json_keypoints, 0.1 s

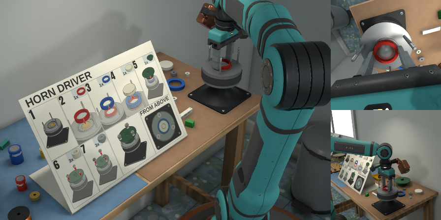R 372 -188 132, 0 0 -100, -16 99 0, 56. Base. Camera -501 712 818, 65 -50 -58, -61 -79 0
{"arm": {"points": [371.9, -187.4, 251.9, 378.1, -225.2, 132.0, 365.8, -150.1, 131.8]}, "base": [0.0, 0.0, 0.000]}

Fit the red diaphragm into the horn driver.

{"arm": {"points": [371.9, -187.7, 250.3, 377.0, -220.3, 130.3, 366.4, -155.1, 130.3]}, "base": [0.1, 0.2, 0.000]}
